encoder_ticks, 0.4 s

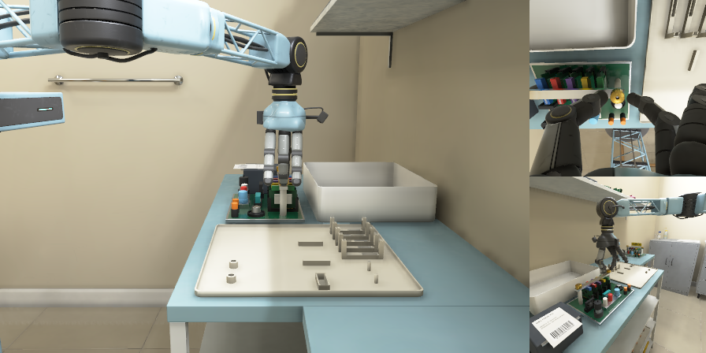R joints 30 88 86 94 92 -85 -29, 754 183 116, 0 1 -100, 5 -100 -1, 32, tips 0 -29 176, 30 123 159, 0 26 178, -30 125 157. Torso joints 594. Camera 830 -856 321, -12 97 -20, 99 12 0
2390,3049,3022,3121,3092,1079,1723,32,0,-29,176,30,123,159,0,26,178,-30,125,157,594

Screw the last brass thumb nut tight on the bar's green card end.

2389,3051,3023,3118,3092,1078,1456,32,0,-29,176,30,126,156,0,27,178,-30,124,157,595
